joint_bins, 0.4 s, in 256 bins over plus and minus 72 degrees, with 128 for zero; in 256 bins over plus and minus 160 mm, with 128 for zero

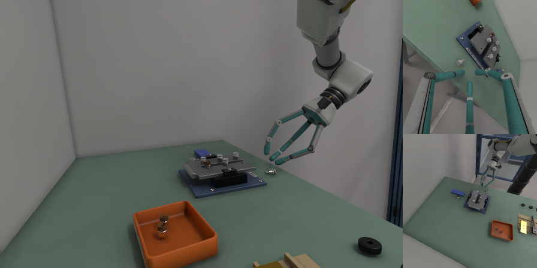R joints 74 -8 138 134 -3 -101 -69, 324 -395 915, 71 -20 -67, 9 -93 37, 29, tips 0 -21 199, 18 11 200, -18 10 200. Torso joints 532. Base. Camera 723 139 1111, -34 -92 -19, -93 35 -6

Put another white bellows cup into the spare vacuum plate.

133 121 137 132 137 134 126 41 128 128 128 128 128 128 128 128 128 128 128 128 128
